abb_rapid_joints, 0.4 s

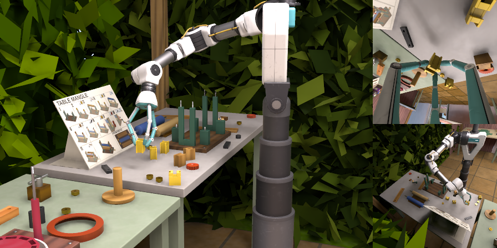R joints 74 32 -101 87 -84 46 47, 502 70 102, 1 49 -87, -100 -2 -2, 33, tips 0 -25 199, 18 11 199, -19 11 199. Torso joints 474. Base. Camera 6 1903 634, 17 -96 -24, -98 -17 -1
MoveAbsJ [74.5,31.6,-101.3,87.3,-84.0,46.2,47.2], vmax, fine, tool0;
g_MoveTo 32.6;
Set_thumb [0.0,-24.7,199.0];
Set_index [18.3,11.1,198.8];
Set_middle [-18.7,11.4,198.8];
Set_torso [474.3];
Set_base [0.0,0.0,0.0];

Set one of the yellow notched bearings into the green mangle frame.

MoveAbsJ [79.8,44.7,-99.9,97.1,-78.2,56.6,33.7], vmax, fine, tool0;
g_MoveTo 17.7;
Set_thumb [0.0,-13.6,196.2];
Set_index [11.3,3.1,195.8];
Set_middle [-11.0,2.7,195.8];
